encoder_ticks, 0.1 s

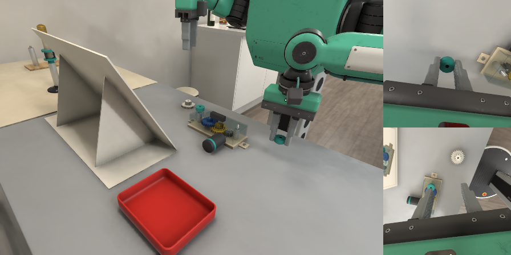R joints 115 36 -99 114 -69 88 -42, 484 -115 227, 0 0 -100, -88 -47 0, 50. L joints 82 53 -86 121 -95 90 82, 484 220 60, -1 -1 -100, 24 -97 0, 25. Torso joints 562. Base. Camera 960 407 354, -59 -62 -51, -74 68 3
3361,2460,925,3346,1267,3048,1568,50,2982,2647,1070,3425,968,3076,2982,25,562,0,0,2048

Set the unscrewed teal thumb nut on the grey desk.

3378,2389,893,3295,1282,3010,1848,50,2950,2648,1046,3420,926,3042,2885,0,563,0,0,2048
